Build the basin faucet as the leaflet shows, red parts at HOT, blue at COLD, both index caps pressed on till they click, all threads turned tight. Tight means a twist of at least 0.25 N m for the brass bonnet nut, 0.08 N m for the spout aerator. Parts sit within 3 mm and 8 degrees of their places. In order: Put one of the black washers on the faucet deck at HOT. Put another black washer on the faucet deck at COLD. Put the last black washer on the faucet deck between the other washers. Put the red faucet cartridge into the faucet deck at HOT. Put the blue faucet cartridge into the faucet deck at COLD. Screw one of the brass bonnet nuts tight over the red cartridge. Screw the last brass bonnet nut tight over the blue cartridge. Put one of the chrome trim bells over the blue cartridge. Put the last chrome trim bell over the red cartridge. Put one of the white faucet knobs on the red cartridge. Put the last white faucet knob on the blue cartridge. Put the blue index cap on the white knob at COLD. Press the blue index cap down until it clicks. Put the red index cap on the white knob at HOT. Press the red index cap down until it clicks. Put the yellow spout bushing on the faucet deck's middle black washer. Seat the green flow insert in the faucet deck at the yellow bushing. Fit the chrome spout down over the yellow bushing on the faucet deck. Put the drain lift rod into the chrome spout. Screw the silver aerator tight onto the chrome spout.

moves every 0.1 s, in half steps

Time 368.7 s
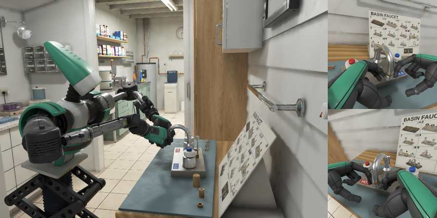C510 R494585535502571571600500498042t515516625i522569624m506577625r490540566l479539559e412556438 L494586550487571430402500518048t515483625i523418626m507423625r490459566l479461560e448543668

R526500510i502511502 L471500486i501508500
R522498509i502515503 L473500491i502510499
R516498504i503517502 L477502497i502507499
Ri501503500 L489502506i501501500
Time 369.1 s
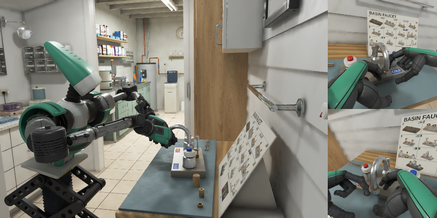C510 R498585535502571571600500498048t515517625i524582626m506577625r490540566l479539559e415556439 L490586549487571430402500519043t515483625i523427625m507423625r490459566l479461560e447544669

Ri500496500 Li500497501
Ri499494500
hold
Li500499500
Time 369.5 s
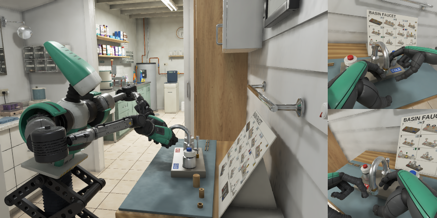C510 R499585535502571571600500498046t515516625i523577626m506577625r490540566l479539559e415556439 L489586549487571431402500519045t515483625i524424626m507423625r490459566l479461560e446544669

hold
R497500497 L504498501
R479500487 L521498513
R458500481 L539500520
R451498500 L547500501
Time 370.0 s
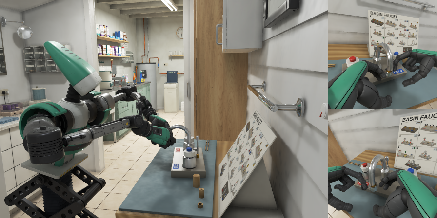C510 R495585532502571571600500498046t515516625i523577626m506577625r490540566l479539559e411557437 L493586551487571430402500519045t515483625i524424626m507423625r490459566l479461560e446545670

R455498525 L543498474e532476470
R480500529 L521500470
R502500516e514490508 L500500485
R515498500e507492503 L484498502
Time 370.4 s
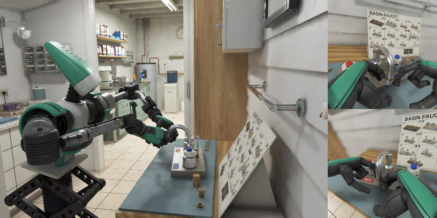C510 R490585536502571571600500498045t515516625i523575625m506577625r490540566l479539559e411556437 L498587547486571431402500519045t515483625i524423626m507423625r490459566l479461560e450542665

R517498490 L480496513
R522502489i501504500 L474500511i500503499
R527500491i501506500 L473500504
R528500505i502509501 L473500493i501505499
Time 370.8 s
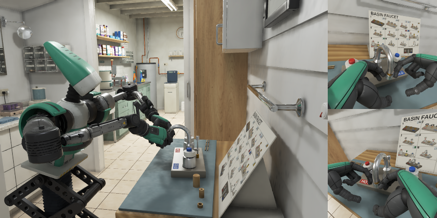C510 R494585534502571571600500498041t515517625i522569624m506577625r490540566l479539559e412556438 L494586550487571430402500518047t515483625i523419625m507423625r490459566l479461560e447543668

R525500512i502512501 L473500487i501506500
R520500510i503514502 L475500492i502505500
R510502496i502507501 L487502506
R488500480i500500501 L512500520i501499500
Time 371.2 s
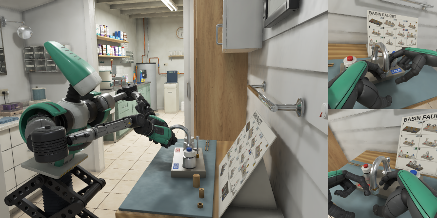C510 R498585535502571571600500498048t515517625i525582626m506577625r490540566l479539559e415556439 L490586549487571430402500519044t515483625i524426625m507423625r490459566l479461560e447544669

R461498478i499496500 L534500522i500498501
R451498498i499495499 L547498501
R458498524i499496499 L542500476
R480500529 L523500470
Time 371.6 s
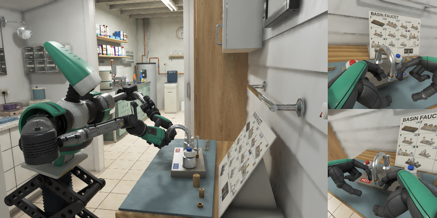C510 R490585535502571571600499498046t515516625i524577625m506577625r490540566l479539559e410557437 L497586549486571431402500519045t515483625i524424626m507423625r490459566l479461560e449543667

R502500518 L500500483
R515500500 L484498502
R517498490e504494501 L478498513e484500513
R522500487i501505501e504492501 L476498512i500503499
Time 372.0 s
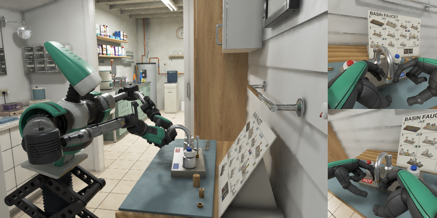C510 R491585536502571571600500498043t515516625i523572624m506577625r490540566l479539559e411556437 L496586548487571430402500519047t515483625i524420626m507423625r490459566l479461560e449543667

R526500493 L473498504
R526500504i501508501 L472498495i500506499
R524500510i501511502 L470500488i501510499
R523500501i502517503 L471500493i501514499
